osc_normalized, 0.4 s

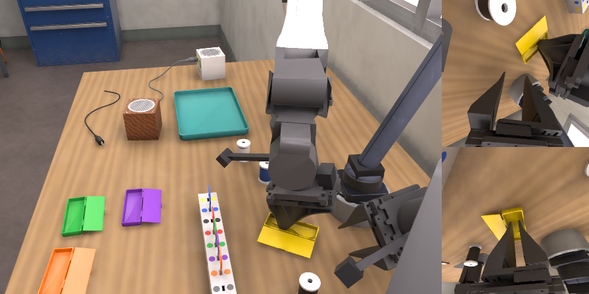R 137 39 815, -23 11 -97, -46 -89 1, 12. L 57 117 853, 19 -59 -78, 27 -73 62, 37. Camera 263 482 1285, -4 -82 -58, -100 6 -1

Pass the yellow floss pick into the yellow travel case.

[0.002, -0.022, 0.016, 0.005, 0.074, -0.007, 0.67, 0.016, -0.020, -0.015, -0.023, -0.024, 0.024, 0.01]
